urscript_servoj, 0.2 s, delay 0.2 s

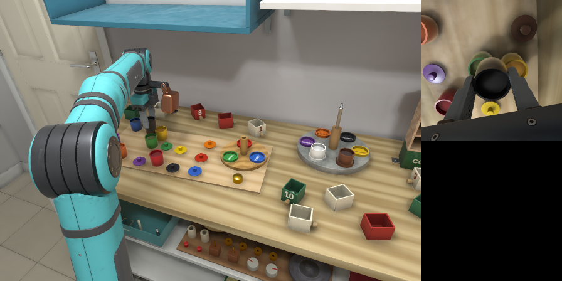R joints -7 10 88 0 82 109, 753 84 104, 0 1 -100, 98 -21 0, 44. Camera -154 -244 641, 82 10 -57, 8 -100 -6
servoj([-0.1189, 0.1675, 1.5353, 0.0056, 1.4333, 1.9028])
rq_move(153)

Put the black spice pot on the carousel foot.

servoj([0.0540, 0.1437, 1.5443, -0.0009, 1.4496, 1.7031])
rq_move(176)
